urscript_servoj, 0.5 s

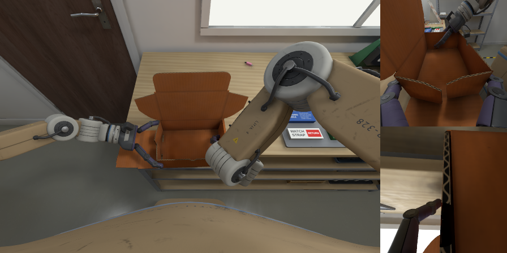R joints 84 -16 -141 111 -84 -58 146, 378 -122 847, 71 2 -70, -3 100 0, 10, tips 0 -10 145, 0 16 146. L joints 44 45 -78 88 -29 30 122, 345 96 868, 1 -93 -38, -100 -1 0, 126, tips 0 85 138, 0 -84 139. Torso joints 545. Base. Head 0 58. Camera 87 2 1399, 52 0 -85, 0 -100 0
servoj([1.4702, -0.2724, -2.4618, 1.9385, -1.4658, -1.0041, 2.5471]) # right
rq_move(236) # right
set_thumb([0.000, -0.010, 0.145]) # right
set_index([0.000, 0.016, 0.146]) # right
servoj([0.7673, 0.7925, -1.3625, 1.5318, -0.5073, 0.5162, 2.1298]) # left
rq_move(0) # left
set_thumb([0.000, 0.085, 0.138]) # left
set_index([0.000, -0.084, 0.139]) # left
set_torso([0.545])
set_base([0.000, 0.000, 0.0000])
set_head([0.0007, 1.0187])

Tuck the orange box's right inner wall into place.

servoj([1.4691, -0.2725, -2.4626, 1.9364, -1.4654, -1.0046, 2.5464]) # right
rq_move(255) # right
set_thumb([0.000, -0.009, 0.144]) # right
set_index([0.000, 0.011, 0.145]) # right
servoj([0.7719, 0.7893, -1.3665, 1.5250, -0.5134, 0.5240, 2.1251]) # left
set_thumb([0.000, 0.079, 0.141]) # left
set_index([0.000, -0.072, 0.145]) # left
set_base([0.000, 0.000, -0.0001])
